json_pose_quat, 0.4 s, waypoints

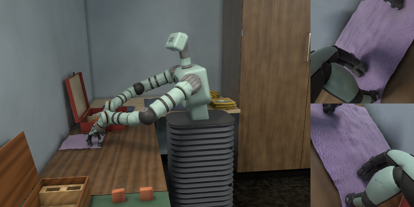R 639 -16 13, -2 0 -100, 93 37 -1, 36, tips 12 15 105, 18 64 105, 3 64 105. L 641 153 13, -1 0 -100, -93 37 1, 36, tips 12 -15 104, 17 -63 105, 4 -63 105. Base. Camera 361 1755 625, -6 -97 -23, -100 6 -3
{"right": {"position": [0.639, -0.016, 0.013], "rotation": [0.007, -0.562, -0.827, 0.004], "gripper": 0.036, "thumb": [0.012, 0.015, 0.105], "index": [0.018, 0.064, 0.105], "middle": [0.003, 0.064, 0.105]}, "left": {"position": [0.641, 0.153, 0.013], "rotation": [0.004, 0.561, -0.828, -0.005], "gripper": 0.036, "thumb": [0.012, -0.015, 0.104], "index": [0.017, -0.063, 0.105], "middle": [0.004, -0.063, 0.105]}, "base": [0.000, 0.000, 0.000]}

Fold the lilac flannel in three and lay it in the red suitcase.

{"right": {"position": [0.643, -0.014, 0.009], "rotation": [0.009, -0.562, -0.827, 0.008], "gripper": 0.024, "thumb": [0.012, 0.023, 0.105], "index": [0.017, 0.058, 0.105], "middle": [0.003, 0.057, 0.105]}, "left": {"position": [0.645, 0.152, 0.009], "rotation": [0.006, 0.561, -0.828, -0.009], "gripper": 0.025, "thumb": [0.012, -0.020, 0.104], "index": [0.018, -0.057, 0.105], "middle": [0.004, -0.057, 0.105]}}
